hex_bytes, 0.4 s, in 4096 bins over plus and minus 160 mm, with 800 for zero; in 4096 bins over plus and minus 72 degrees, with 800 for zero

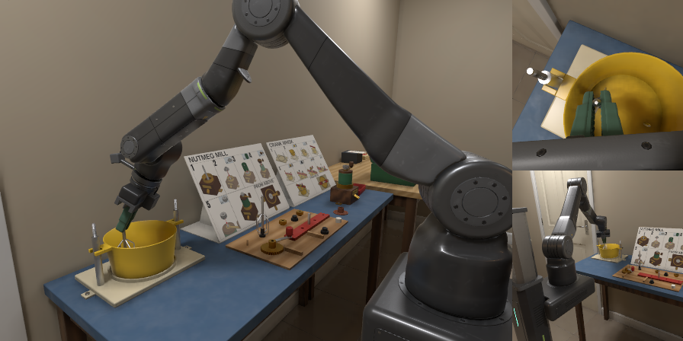R -328 293 722, -49 87 6, 13 0 99, 7. Base. Camera 434, 0 21 98, 100 0 0

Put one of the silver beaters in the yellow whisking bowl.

7D67F884F800800800FF7800800800
